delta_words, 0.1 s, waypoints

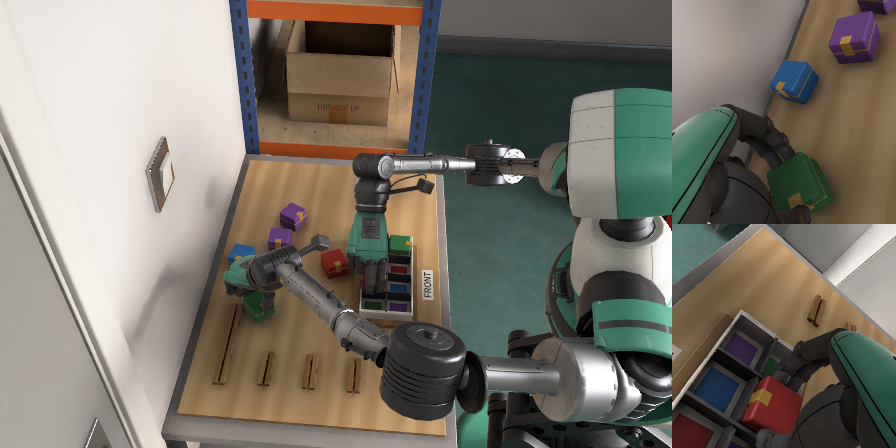R 85 964 846, 0 100 0, -8 0 -100, 39, tips 16 18 124, 24 73 125, 6 73 125, -10 43 56, -22 42 51. L -141 960 786, -1 100 0, 62 0 -79, 40, tips 15 -19 124, 23 -73 125, 6 -73 125, -10 -40 62, -21 -40 56. Base. Camera 1016, 1 70 72, 100 -1 0

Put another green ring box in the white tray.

R right 0 cw 1 close 15t501512498i500494499m499494498r500499500l500500500 L up 16 tipaway 0 close 15t500489498i499506499m500507498r500500498l500500500 B500500500
